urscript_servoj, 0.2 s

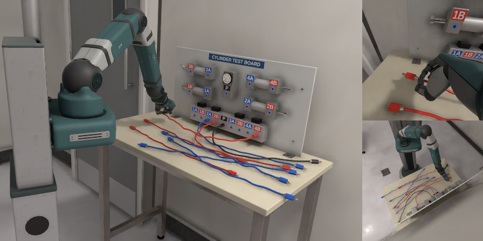R joints -42 55 97 -20 49, 529 476 894, -6 56 -83, 100 10 -1, 0, tips 19 34 107, 20 50 108, 6 44 68. Torso joints 705. Base. Camera -114 -1030 1396, 42 85 -31, 90 -43 5
servoj([-0.7396, 0.9570, 1.6905, -0.3517, 0.8507])
rq_move(255)
set_thumb([0.019, 0.034, 0.107])
set_index([0.020, 0.050, 0.108])
set_middle([0.006, 0.044, 0.068])
set_torso([0.705])
set_base([0.000, 0.000, 0.0000])

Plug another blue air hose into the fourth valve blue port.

servoj([-0.7339, 1.0585, 1.5858, -0.3514, 0.8465])
set_thumb([0.019, 0.047, 0.100])
set_index([0.023, 0.037, 0.099])
set_middle([0.006, 0.044, 0.069])
set_base([0.000, 0.000, -0.0002])
